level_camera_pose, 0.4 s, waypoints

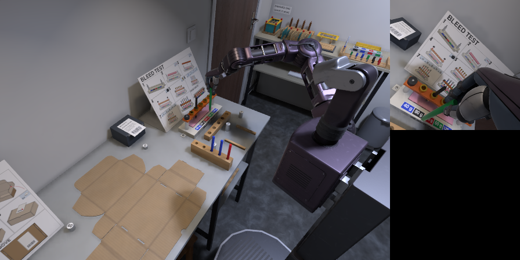R 89 592 895, 0 100 -1, -77 1 64, 3, tips 13 30 105, 21 46 106, 6 46 106, -8 35 50, -18 34 45. Base. Camera 843, 2 69 73, 100 -3 0
R522648474500600499423501564003t500500500i500500500m500500500r500500500l500500500 B500500500

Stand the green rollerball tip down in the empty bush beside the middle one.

R526646496501600499427501569000t502509497i499495499m500496498
